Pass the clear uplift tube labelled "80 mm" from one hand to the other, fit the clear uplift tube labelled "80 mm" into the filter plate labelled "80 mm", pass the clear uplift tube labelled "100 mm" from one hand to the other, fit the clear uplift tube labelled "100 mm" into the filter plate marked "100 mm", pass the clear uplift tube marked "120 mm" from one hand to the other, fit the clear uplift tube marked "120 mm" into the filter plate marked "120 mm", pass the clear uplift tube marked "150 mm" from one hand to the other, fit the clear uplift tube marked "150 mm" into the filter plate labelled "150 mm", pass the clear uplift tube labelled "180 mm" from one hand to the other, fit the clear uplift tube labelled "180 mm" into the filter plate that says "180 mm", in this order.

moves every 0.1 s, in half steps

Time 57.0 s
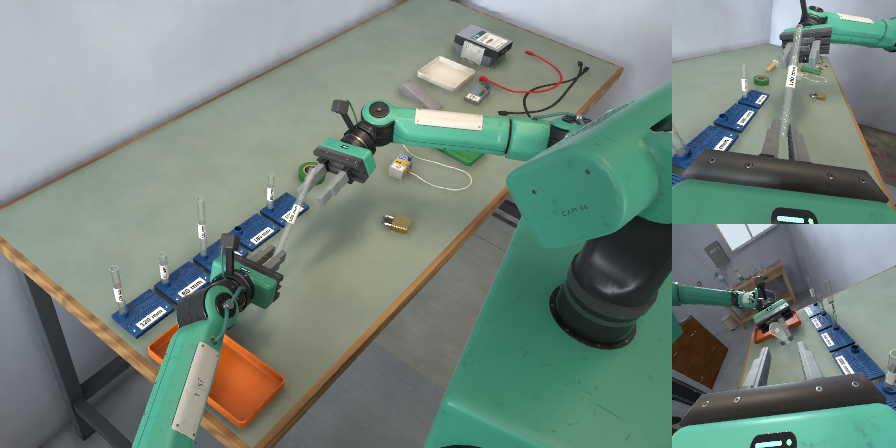C543 R502685466442528423427525564040e625661489 L489701445543525586589500455013e458693305

R499500493
hold
R502498496
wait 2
R495500487
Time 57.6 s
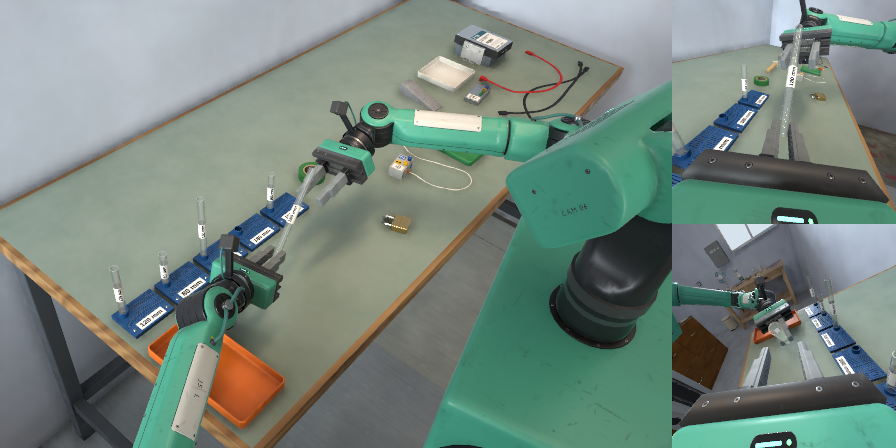C543 R502685466442528423427525564040e624662489 L489701445543525586589500455013e458694305

R486502477499500502500
R474508463
R465512453
R467510454
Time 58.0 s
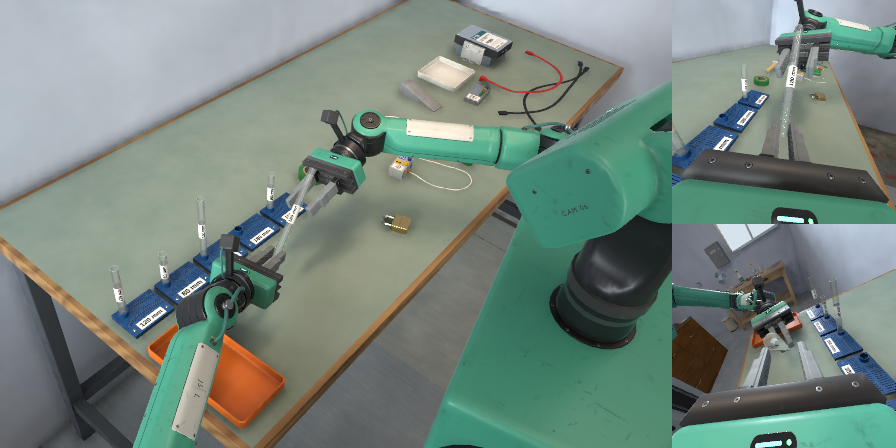C543 R496687459442527423427524564040e620668488 L489701445543525586589500455013e458694305

R475508461
R486504477
R497502486500500500460
R499504491e495498502
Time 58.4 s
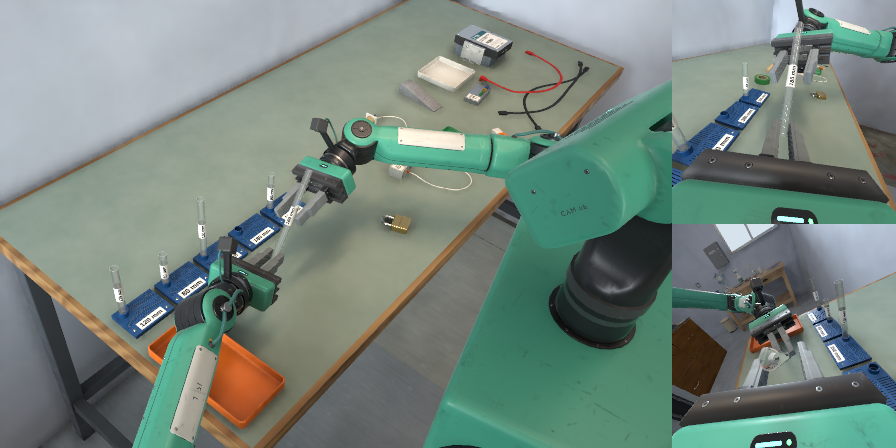C543 R492688455442527423427524564040e617671488 L488702444543526586590500455013e458694304

Re495498502
hold
L507490503502500501527
hold
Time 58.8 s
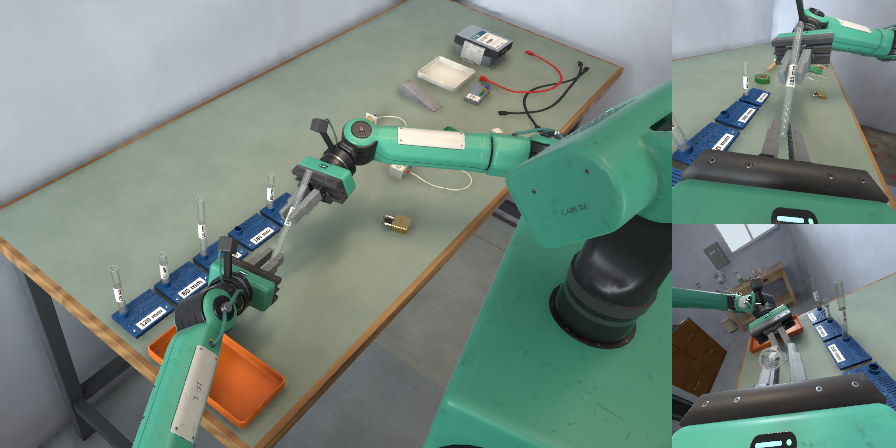C543 R492688455442527423427524564013e617670488 L488702445543526587590500456019e458694305

hold
hold
L499498493
L491492479
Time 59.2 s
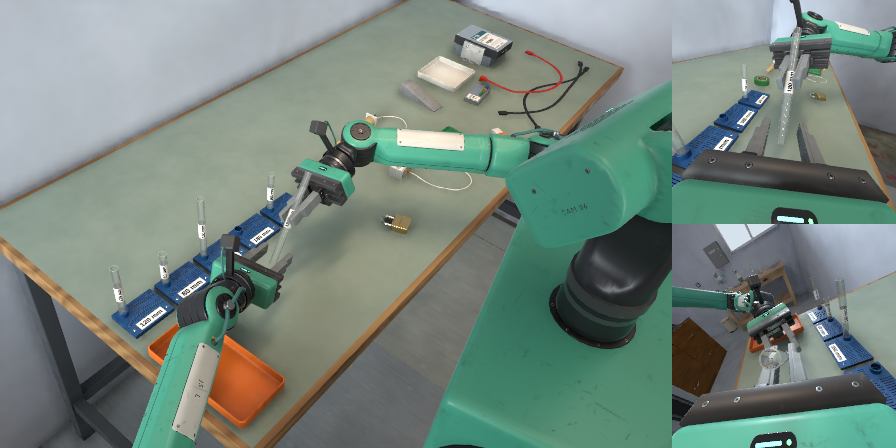C543 R492689454442527423427524564013e617670488 L489701445543526587590500456040e458694305

R501496498503500499500 L484488461
R496498500505498498500 L474482442
R487500505509496493500 L469480429
R468504519519492486500 L467482428
